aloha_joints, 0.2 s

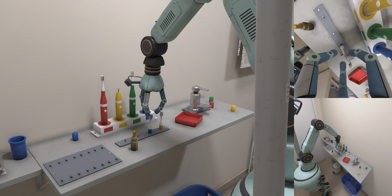R joints -4 20 108 -1 41 65, 465 29 103, 6 0 -100, 49 -87 3, 34, tips 0 -25 147, 22 12 147, -22 12 147. Torso joints 277. Base. Camera -253 635 466, 73 -60 -31, -63 -78 1
[-0.062, 0.350, 1.884, -0.016, 0.712, 1.127, 0.24, 0.000, -0.025, 0.147, 0.022, 0.012, 0.147, -0.022, 0.012, 0.147, 0.277, 0.000, 0.000, 0.000]

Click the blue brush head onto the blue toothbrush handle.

[-0.062, 0.380, 1.894, -0.016, 0.673, 1.128, 0.17, 0.000, -0.020, 0.147, 0.018, 0.010, 0.147, -0.018, 0.010, 0.147, 0.277, 0.000, 0.000, 0.000]
